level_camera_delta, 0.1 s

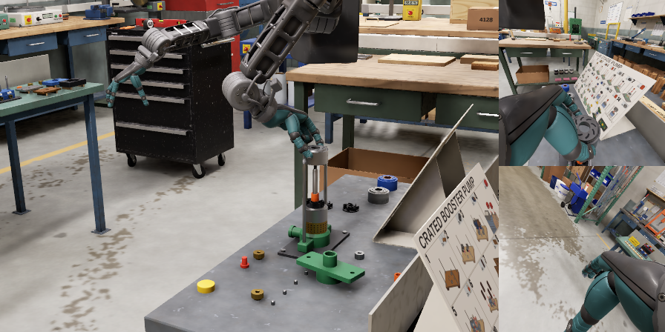R -413 455 2189, 0 100 0, -100 0 -4, 96, tips 15 -12 123, 21 106 124, 4 106 125, -13 107 122. L 139 427 1478, 53 80 -29, -49 1 -87, 34, tips 15 -14 124, 15 -80 126, 6 -45 63, -10 -44 56. Base. Camera 663, -1 30 95, 100 2 0

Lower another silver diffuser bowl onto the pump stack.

R500500500 L500505500500500500485t502480497i502521497m500500500r500500500 B500500500
